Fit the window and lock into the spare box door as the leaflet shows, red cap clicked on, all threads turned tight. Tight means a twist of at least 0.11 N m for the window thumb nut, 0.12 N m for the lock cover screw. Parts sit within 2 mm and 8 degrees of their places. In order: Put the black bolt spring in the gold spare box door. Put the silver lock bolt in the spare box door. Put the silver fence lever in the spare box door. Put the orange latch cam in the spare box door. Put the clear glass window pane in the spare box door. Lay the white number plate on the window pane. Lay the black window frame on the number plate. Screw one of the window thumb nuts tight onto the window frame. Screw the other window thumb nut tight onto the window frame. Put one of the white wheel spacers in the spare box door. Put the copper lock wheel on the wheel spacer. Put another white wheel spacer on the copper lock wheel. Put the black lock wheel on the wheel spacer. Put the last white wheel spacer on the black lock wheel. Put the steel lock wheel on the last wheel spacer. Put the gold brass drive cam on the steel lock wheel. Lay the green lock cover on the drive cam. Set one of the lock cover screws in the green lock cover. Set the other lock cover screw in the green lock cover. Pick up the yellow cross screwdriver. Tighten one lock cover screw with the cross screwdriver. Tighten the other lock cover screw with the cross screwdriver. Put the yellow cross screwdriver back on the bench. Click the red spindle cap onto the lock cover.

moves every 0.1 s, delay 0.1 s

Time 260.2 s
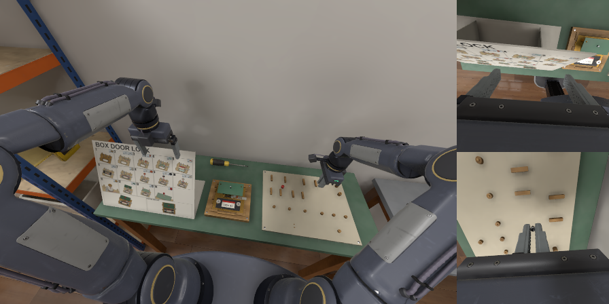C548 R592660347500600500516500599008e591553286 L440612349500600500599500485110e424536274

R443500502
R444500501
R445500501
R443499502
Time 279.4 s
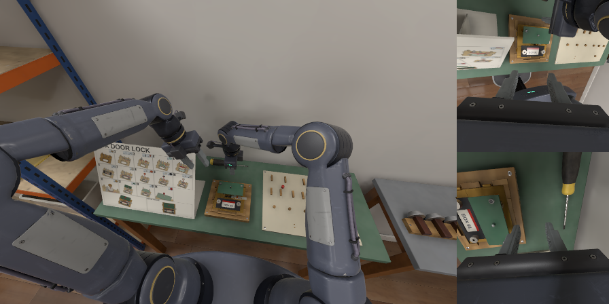C548 R502660372509599508516491598043e543567314 L480616338545589493588455486051e425536275

R477509544506500495500 L552504485498500482500
R480508539505500495500 L545503487498500484500
R485506529504500496500 L534501490498500488500
R492503517e486525507 L520500494499500493500
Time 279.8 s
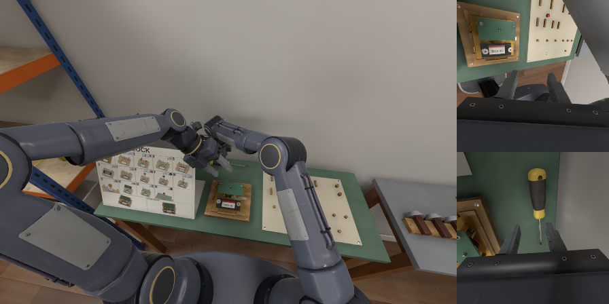C548 R494663388516598513515484598043e529583320 L498618333563577490576436489051e426537278

R496500507e496513504 L510499496
R501500502501500500500
hold
L500500499
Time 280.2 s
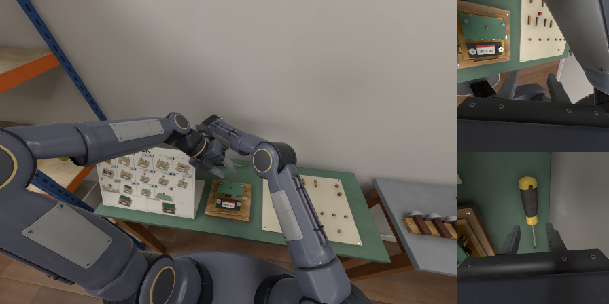C548 R493664391516598515515483597043e528586321 L500617333565575490574434489051e426537279

hold
hold
L501499498
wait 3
R497504499501499503500
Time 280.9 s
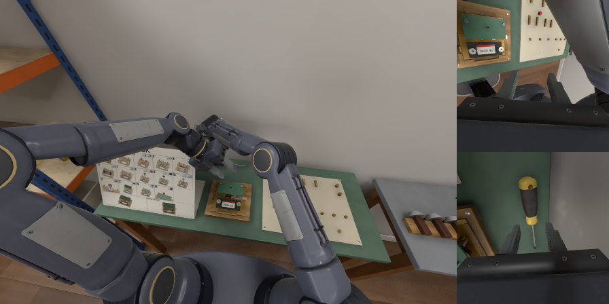C548 R493664391516598515515483597043e528586321 L500617332565575490574434489051e426537279

R492510500501498507500
R490520502501498510500
R491527503501498510500
R495529504
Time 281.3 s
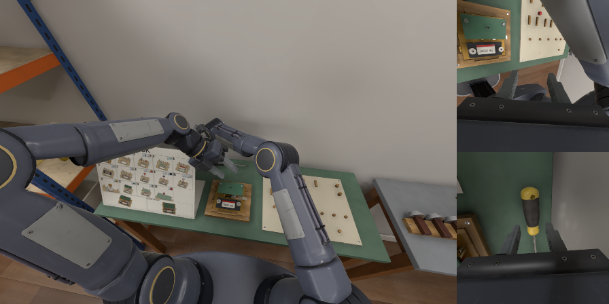C548 R489671392505599517514483597043e531588322 L500617332565575490574434489051e426537279

R498526503501499503500
R500519502
R501511501
R501505500
